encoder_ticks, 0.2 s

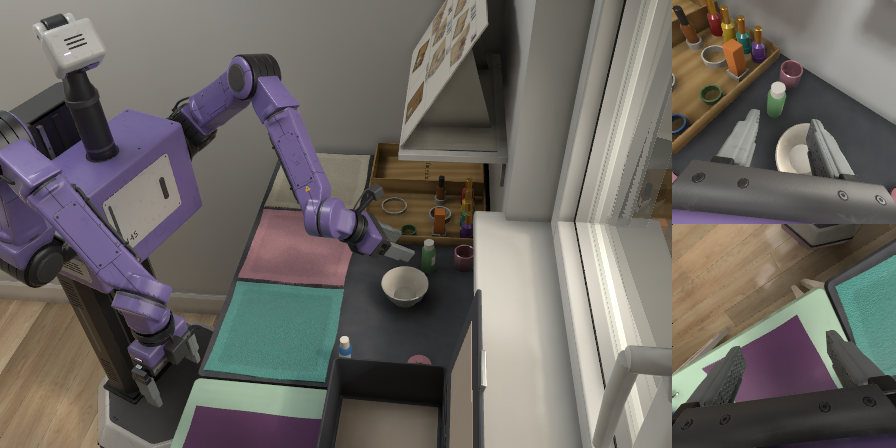R joints 170 -1 -7 119 18 -59 8, 427 -285 889, 0 0 -100, 0 100 0, 94. L joints 135 1 27 89 -63 -73 -43, 639 210 876, 51 58 -64, 75 -66 0, 56. Torso joints 591. Base. Camera 1075 -710 1829, -41 63 -66, 87 49 -7
3978,2042,1972,3401,2253,1373,2139,94,3583,2062,2350,3055,1326,1216,1563,56,591,0,0,2048

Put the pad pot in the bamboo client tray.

3978,2042,1972,3401,2254,1371,2140,94,3489,2055,2366,2877,1383,1186,1478,56,591,0,0,2048
